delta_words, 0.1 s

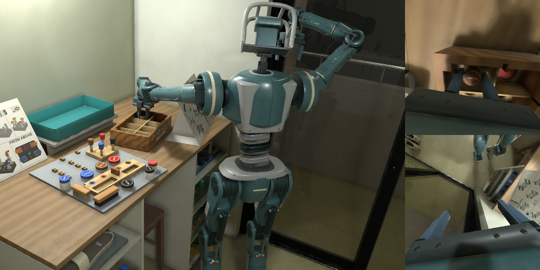R 455 397 1790, 0 100 0, -97 0 -25, 110. L -276 814 1876, -1 100 0, 91 1 -41, 39. Base. Camera 869, 3 43 90, 100 -7 0

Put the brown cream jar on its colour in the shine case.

R right 0 L down 6 close 10 B500500500
